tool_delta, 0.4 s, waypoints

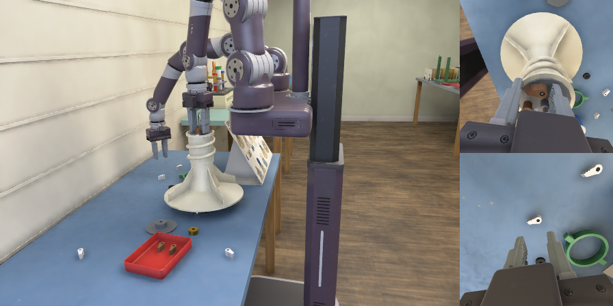R -319 439 1439, -1 100 0, 84 1 54, 32. L -112 258 1143, 1 100 -1, -84 1 55, 42. Base. Camera 548, -1 29 96, 100 4 0

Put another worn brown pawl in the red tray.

R500500500 L500500500500500500458 B500500500
